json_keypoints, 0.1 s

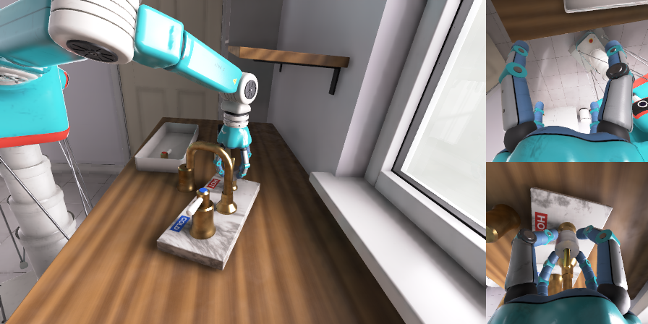R 415 -554 83, 0 0 -100, -3 -100 0, 41, tips 0 -27 122, 27 0 123, 0 27 123, -27 0 123. L 412 74 298, 0 0 -100, 0 -100 0, 126, tips 0 73 123, 73 0 123, 0 -73 123, -73 0 123. Base. Camera 46 -966 379, 63 64 -44, 74 -67 9
{"right": {"points": [414.3, -553.1, 203.4, 415.6, -523.3, 83.3, 413.6, -583.8, 83.5], "thumb": [0.0, -26.7, 122.1], "index": [27.2, 0.0, 122.6], "middle": [0.0, 27.3, 122.7], "ring": [-27.3, 0.0, 122.7]}, "left": {"points": [412.6, 74.2, 418.0, 412.3, 1.2, 298.0, 412.4, 147.3, 298.1], "thumb": [0.0, 72.7, 123.1], "index": [72.8, 0.0, 123.1], "middle": [0.0, -72.8, 123.1], "ring": [-72.8, 0.0, 123.1]}, "base": [0.0, 0.0, 0.000]}

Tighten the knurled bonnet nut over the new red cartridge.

{"right": {"points": [414.0, -553.4, 203.0, 401.0, -525.2, 82.9, 427.7, -582.3, 83.1], "thumb": [0.0, -27.9, 123.1], "index": [27.4, 0.0, 122.6], "middle": [0.0, 27.8, 122.7], "ring": [-28.6, 0.0, 122.7]}, "left": {"points": [412.3, 74.1, 418.5, 412.2, 1.0, 298.5, 412.3, 147.1, 298.5]}, "base": [-0.1, 0.0, 0.000]}
